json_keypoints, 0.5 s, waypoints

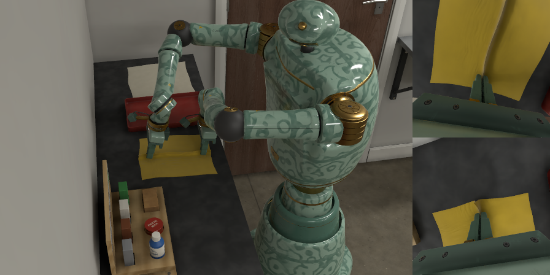R 544 -164 856, 25 -6 -97, -19 -98 1, 2. L 364 -123 855, 13 -2 -99, -19 -98 0, 2. Base. Camera 819 1217 2047, -26 -74 -63, -95 33 0
{"right": {"points": [514.3, -157.4, 972.1, 545.9, -153.2, 855.8, 541.8, -175.0, 856.0]}, "left": {"points": [348.9, -120.9, 974.4, 362.1, -134.4, 855.4, 366.3, -112.5, 855.4]}, "base": [0.0, 0.0, 0.000]}

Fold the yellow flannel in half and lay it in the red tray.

{"right": {"points": [515.3, -157.5, 1061.4, 547.0, -153.1, 945.2, 542.5, -175.7, 945.4]}, "left": {"points": [350.0, -121.6, 1064.4, 362.5, -134.9, 945.3, 366.8, -112.2, 945.4]}, "base": [0.1, 0.0, 0.000]}
